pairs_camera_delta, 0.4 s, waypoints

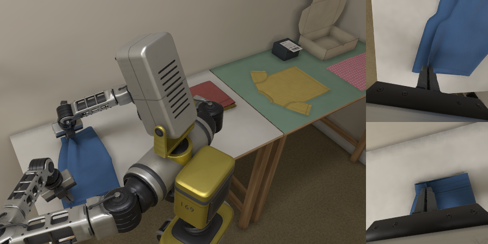R -487 59 1485, -24 43 87, 85 -35 40, 3. L -410 276 1255, 17 63 76, 82 -51 24, 3. Base. Camera 1100, 4 -74 -67

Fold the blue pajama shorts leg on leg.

R: position x=-5 y=-1 z=-2 rotation rx=+1.7 ry=+0.7 rz=-0.6 grip=-3 | L: position x=-6 y=+4 z=-6 rotation rx=+7.4 ry=+8.1 rz=-8.4 grip=-1 | base forward=+0 left=+0 turn_left=+0.0
